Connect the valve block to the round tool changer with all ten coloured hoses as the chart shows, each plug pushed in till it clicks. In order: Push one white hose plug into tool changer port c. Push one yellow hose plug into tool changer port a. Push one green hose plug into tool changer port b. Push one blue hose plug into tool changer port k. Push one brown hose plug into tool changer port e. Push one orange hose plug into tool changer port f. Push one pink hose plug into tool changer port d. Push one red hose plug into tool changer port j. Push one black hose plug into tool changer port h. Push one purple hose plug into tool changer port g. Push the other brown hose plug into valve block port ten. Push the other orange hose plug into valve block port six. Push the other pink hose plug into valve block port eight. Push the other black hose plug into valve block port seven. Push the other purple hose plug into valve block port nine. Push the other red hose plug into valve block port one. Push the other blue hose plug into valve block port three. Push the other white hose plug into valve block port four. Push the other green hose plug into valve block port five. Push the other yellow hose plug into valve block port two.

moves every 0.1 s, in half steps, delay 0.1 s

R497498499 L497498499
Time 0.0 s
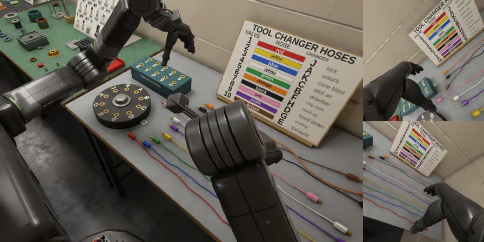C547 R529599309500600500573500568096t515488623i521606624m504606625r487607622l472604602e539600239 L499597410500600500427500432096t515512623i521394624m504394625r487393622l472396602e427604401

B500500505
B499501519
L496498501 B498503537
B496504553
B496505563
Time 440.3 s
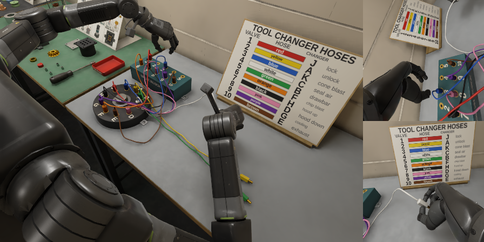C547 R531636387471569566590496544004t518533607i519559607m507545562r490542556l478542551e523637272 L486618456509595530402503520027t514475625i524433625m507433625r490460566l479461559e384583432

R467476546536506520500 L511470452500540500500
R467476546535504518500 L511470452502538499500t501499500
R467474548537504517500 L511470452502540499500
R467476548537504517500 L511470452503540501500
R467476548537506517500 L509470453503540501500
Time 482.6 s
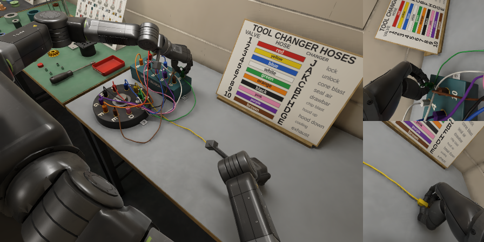C547 R551663337500600499578501563004t517534606i518559607m507545562r490543556l478542551e534605243 L502637449506593536401509494006t515466625i524443626m506447625r490457556l478458551e397585430

hold
hold
R494490500 L498494501t501483494i498510496m500506497r500500501l500500501
R493480503 L498498501t500493497i499502498m500497499r500501502l501502504
R490468508 L497500499t499504500i500492500m500488501r500502505l501502506
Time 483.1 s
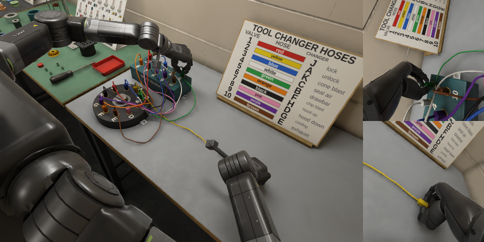C547 R550663337499600499578501563004t517534606i518559608m507545562r490543556l478542551e534605243 L503637449506593536401509494006t516466625i525442626m506448624r490457556l478458551e397585430

R486462514502500499500 Lt499508500i501490500m500487501r500503508l501502507
R474450527503500501500 Lt499509500i500491499m500488501
R464442540506502504500 Lt499508500i499496499r500501505l500501503
R458446556518502512500 Lt499506500
R459458564527502519500 L496498500
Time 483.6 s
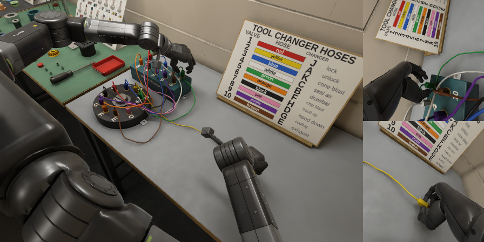C547 R544651345496600505579500562004t517534606i518559608m507545562r490543556l478542551e536608249 L503637449506593536401509494027t515475624i524432625m506432625r490460566l479461559e397585430

R460468568533502523500 L496488500i500501500
R460470568533502523500 L496474500m500501500
R459472566533502523500 L496452500t500501500
R460472568533502523500 L495436498500502500500t500499500
R460472568534502525500 L493428492500510500500t500497500e488462503
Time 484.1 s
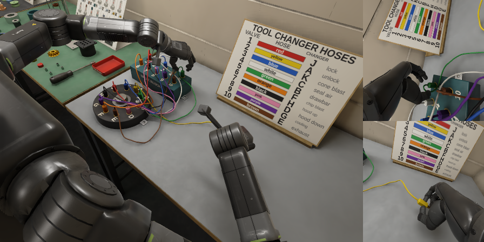C547 R534643363477592532580499560004t517534606i518559608m507545562r490543556l478542551e535615255 L502629449506593536401509494029t515477624i524433625m506433625r490460566l479461559e397581430

R460474568534502525500 L486432486501520502500
R460474568535502523500 L481444480501530502500
R460474568535504523500 L475456475501536502500
R461474569535504523500e481544538 L474464474501540504500
R459474570534502525500e476546542 L474464474501542504500
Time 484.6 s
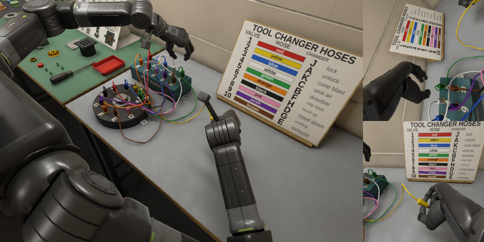C547 R525637381461573556581498558004t517534606i518559608m507545562r490543556l478542551e531625264 L498616444513593534402507519026t515474624i524433625m506433625r490460566l479461559e391576431

R460476568533502523500e470550544 L476466473501542504500
R460474568533502523500e461554548 L474464474501542504500
R460476568535504523500e457556549 L474466472500542504500
R459474570536504525500e451554554 L474464474500542504500
R459478570534504525500e445554556 L476466473500542504500
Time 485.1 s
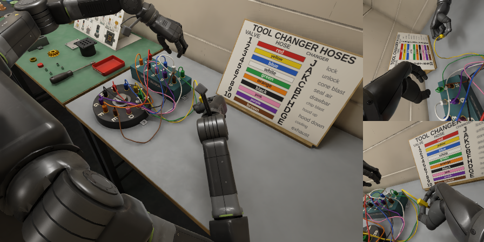C547 R516631397451548573583498556004t517534606i518559608m507545562r490543556l478542551e522638276 L493609438521593530413504549026t515474624i524433625m506433625r490460566l479461559e387575432

R461476569533502523500e438550559 L476464473501540504500
R460478568533502523500e432548562 L476466473501540504500
R458476568535502523500e428544563 L477464470501542504500
R462478562530504522500e431536560 L489470461501540504500
R468482554526504517500 L502478452501538504500
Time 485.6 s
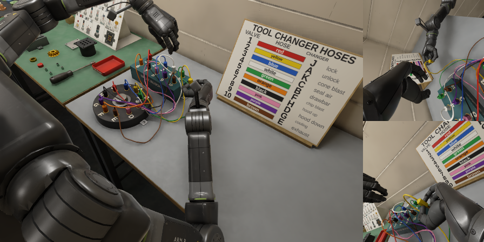C547 R505623417446513583584500555004t517534606i518559608m507545562r490543556l478542551e507649291 L488600430528594521437501578026t515474624i524433625m506433625r490460566l479461559e388573431

R478486537519502514500 L527494444501524502500
R486492523512502508500 L544508444501512502500
R495494509506502504500 L543516452
L530510468
L513504484
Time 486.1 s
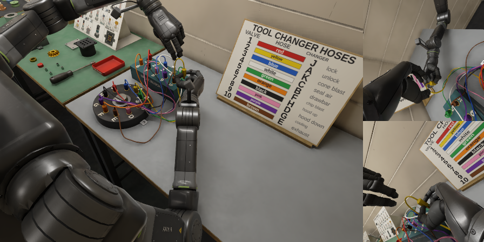C547 R502621423447501585585500553004t517534606i518559608m507545562r490543556l478542551e499651297 L496602419529594519447499585026t515474624i524433625m506433625r490460566l479461559e397574430

hold
hold
hold
hold
R499498498
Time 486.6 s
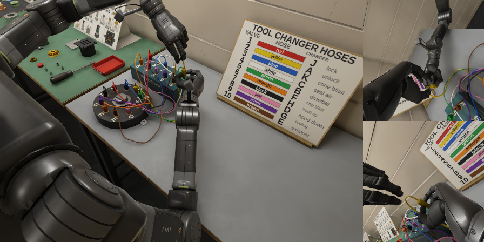C547 R502621423447501585585500553004t517534606i518559608m507545562r490543556l478542551e499651297 L496602418529594519447500585026t515474624i524433625m506433625r490460566l479461559e398574430

hold
R500498496 L500498496
hold
hold
R499498498
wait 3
R499498498
hold
hold
L503502497
L507510497e504498499
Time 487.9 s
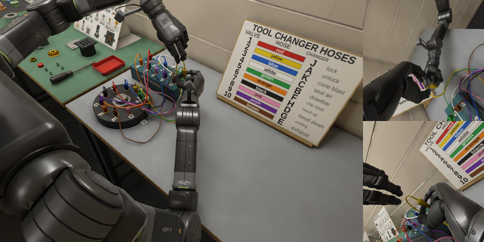C547 R502621422447501585585500553004t517534606i518559608m507545562r490543556l478542551e499651296 L497602418529594519447500585026t515474624i524433625m506433625r490460566l479461559e398574430

L516522496
L522530496
L525536497498500501500
L519534499
L513530501
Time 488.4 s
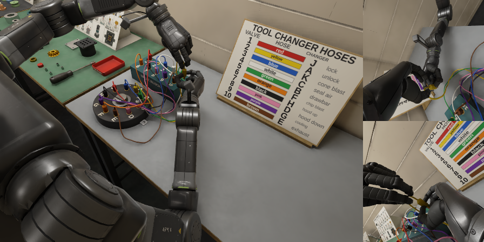C547 R502622422447501585585500553004t517534606i518559608m507545562r490543556l478542551e499651296 L501609418529594518447500585026t515474624i524433625m506433625r490460566l479461559e402577429

L508528503
L506522504
Rt501508496i502492496 L505520502
L504512500
hold
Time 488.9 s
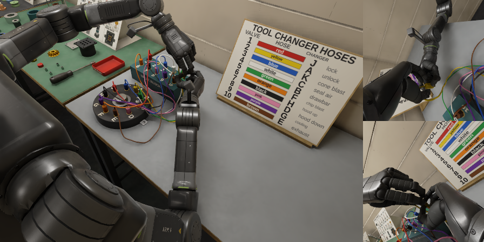C547 R502622422447501585585500553004t517534606i519559607m507545562r490543556l478542551e499651296 L504616419529594518447500585026t515474624i524433625m506433625r490460566l479461559e404580428

hold
Li500499500
Lt500496500i500504500m500505500
hold
Lt500496500m500505500
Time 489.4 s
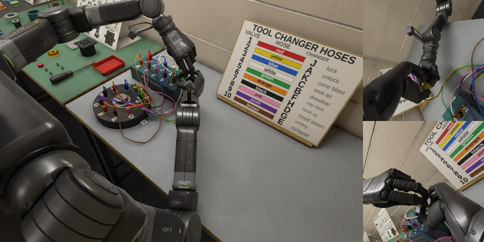C547 R502621422447501585585500553004t517534606i519559607m507545562r490543556l478542551e499651296 L504616419529594518447500585022t515472624i524435625m506435625r490460566l479461559e404580428

Lt500496500i500504500m500505500
Lt500496500i500504500m500505500
Lt500499500i500504500m500505500
Lt500501500i500504500m500505500
Lt500502500i500504500m500505500
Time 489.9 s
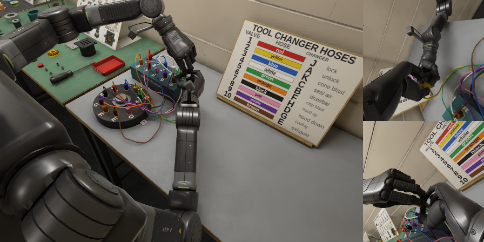C547 R502621422447501585585500553004t517534606i519559607m507545562r490543556l478542551e499651296 L504616419529594518447500585012t515469624i524441625m506443625r490460566l479461559e404580428

Li500504500m500505500
Li500505500m500501500
Lt500496499i499501500m500501499
Lt501490498i499503499m500504498r500500499l500500499
Lt501486497i498505498m500506497r500500497l501500497
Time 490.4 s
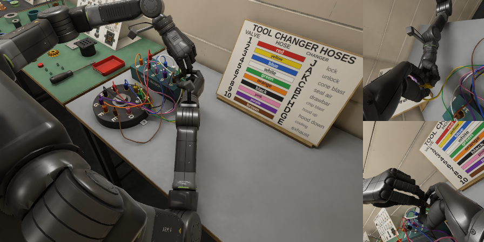C547 R502622422447501585585500553004t517533606i519559607m507545562r490543556l478542551e499651296 L504616419529594518447500585010t515470624i524444626m506446626r490460566l479461559e404580428

Lt501486496m500507497
Li499506497r500500497l501499497
Lt501487496r500500497l501499497
Li499507498m499507497
Lr500500497l500500498
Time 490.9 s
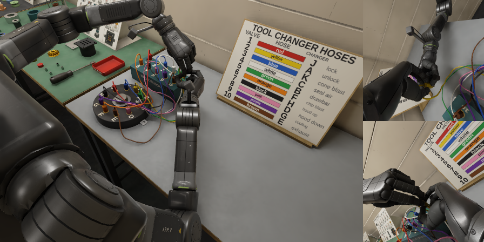C547 R502621422447501585585500553004t517533606i519559607m507545562r490543556l478542551e499651296 L504616419529594518447500585008t515468624i524444625m507447625r490460561l479460555e404580428

hold
Rt501506497i500495498 Lr500499497l500500498
Rt500502499i500498499
Rt500499500i500501500
Rt500498500 Lt501486496r499499499l500499499
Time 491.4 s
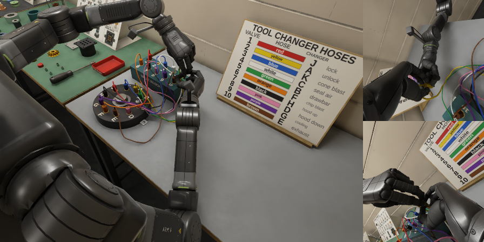C547 R502621422447501585585500553005t517533607i519560607m507545562r490543556l478542551e499651296 L504616419529594518447500585007t515468624i524444626m506447626r491459558l479460552e404580428

Rt500498501i500502500
Rt500497501i500502500
Rt500494501i499507500m500499502r500499502l500499501 Lr500499499l500499499
Rt499491498i498511500m500498507r500498503l501498503
Rt499492499i498509500m500498507r500497504l501498506
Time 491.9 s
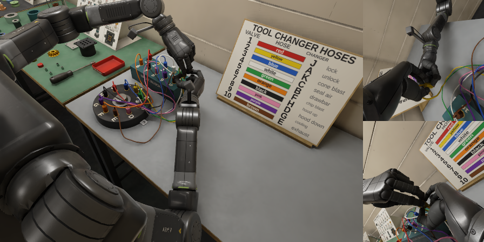C547 R502621422447501585585500553015t517526607i518568608m507544565r490542558l478541552e499651296 L504616419529594518447500585007t515468624i524444626m506447626r490458556l478459551e404580428

Rm500499507r500499506l500499504
Rm500500505r500500504
Rm500501504r500500504l500500502
hold
Rr500500502
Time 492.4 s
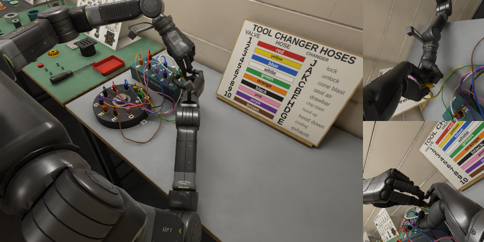C547 R502621422447501585585500553023t516521606i517572608m507544574r490540565l478540558e499651296 L504616419529594518447500585007t515468624i524444626m506447626r490458556l478458551e404580428

Rr500500502l501500501
hold
Rl500500501
hold
R500498496l500499501 L499496498
R506498487 L499488498
R512500476 L499478498
R523502461 L497466499500498500500
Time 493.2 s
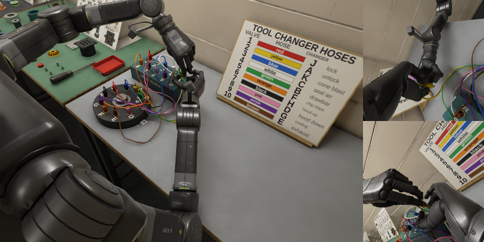C547 R503622420447501585585500553023t516521607i517572608m507544574r490540566l478539559e500651294 L504614419529594518447500585007t515468624i524444626m506447626r490458556l478458551e404580428

R529504454499498498500 L495462504500496500500
R525502460494496490500 L489468515500490500500e486478503
R516496476486492482500 L482482531500482500500
R504492494480490476500 L474496547500472500500
R498492505476488473500t501504500i500497500 L467506558500466500500
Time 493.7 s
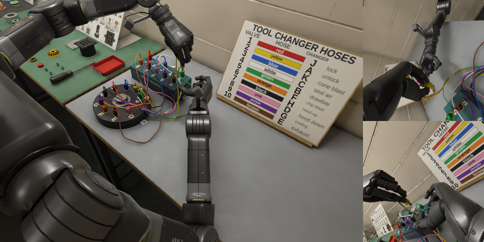C547 R508622413444513582582496557023t516521607i517572608m507544574r490540566l478539559e512645286 L501609425526594521437500578007t515468624i524444626m506447626r490458556l478458551e400576429

R491492510475486469500t501505500i500495500 L463508564500462500500
R493492509475486469500t501502500i500499500 L462508567501460502500
R493492509475486469500t500502499i500498499r500500499e558440526 L462508567501460502500e457490506
R493492509475488469500t500499500i500499500e551440531 L464506566501460502500
R493490509474488467500t500499500i500498500e545442536 L464506566500460500500
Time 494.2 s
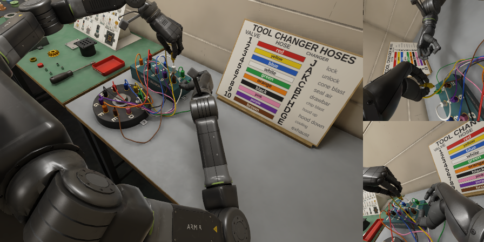C547 R506623416443547568573489568017t517525606i517568607m507544574r490540566l478539559e526632292 L491611443516594529413499550007t515468624i524444626m506447626r490458556l478458551e389575431

R491492510475488469500t500503499i501495499m500500498r500500498l501500498 L464508566500462500500
R491492510475486469500t500501500i500499500m499500500r500500501l501500500 L462508567500462500500
R489492511475486469500t500505499i500496499m500500499r500500499l500500499 L464506566501462502500
R489492511474486467500t500500501i499502501m500500502r500500501l500500501 L464506566501460502500
R489492511475486469500i500502501 L464508566503460501500
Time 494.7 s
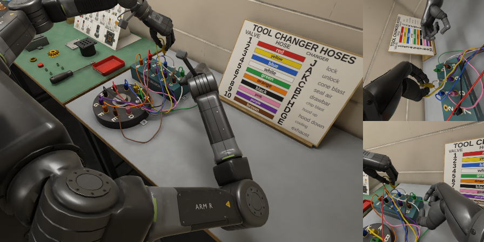C547 R505622418453574549561487578013t517527606i517566607m506544574r490540565l479539559e533619302 L482614460505595532402499519007t515468624i524444626m506447626r490458556l478458551e382574432

R492492512475488469500 L464510566503460501500e485492500
R490492513475488469500i500501500 L468514560501464502500e491494499
R489494511475488469500 L474530547500472500500e494504500
R489494511475486469500 L480550532500480500500
R489494511475486469500 L488564513
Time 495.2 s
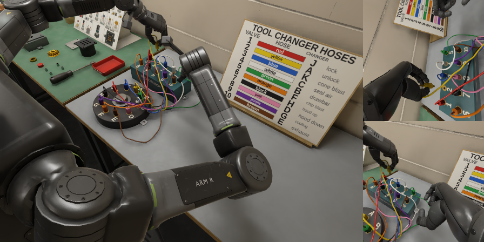C547 R503622420471592526549491587015t517526607i517568608m506544575r490540566l479539559e533607315 L475622473496595532400498494007t515468624i524444626m506447626r490458556l478458551e379575432

R489496511474488467500 L494562502
R489496511477488468500 L498548494
R491494510477488468500 L500530496
R490496508478488472500 L500514494
R491496506482490477500 L500504496
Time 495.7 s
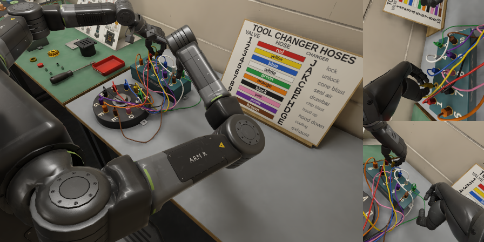C547 R502622423494600505538498592015t517526607i517568608m506544575r490540566l479539559e529597327 L475631473496595532400498494007t515468624i524444626m506447626r490458556l478458551e379580432

R494498502487494484500
R498496501491496488500
hold
hold
L501496497500498500500
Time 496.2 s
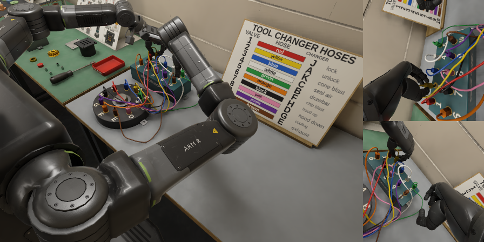C547 R501622423500600499536501593015t517526607i517568608m506544575r490540566l479539559e527593331 L475632473496594533400498494007t515468624i524444626m506447626r490458556l478458551e379580432

L501498497499498498500
L499500498498500494500
L497502499496500491500
L497504499495500487500
L500504500496500489500
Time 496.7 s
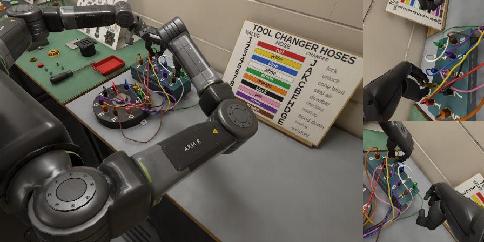C547 R502622423500600499536501593015t517526607i517568608m506544575r490540566l479539559e527594331 L475632473501595530400503493007t515468624i524444626m506447626r490458556l478458551e377581432

L502504499
L503506501499500498500
L502506499
L502508499
L501508497
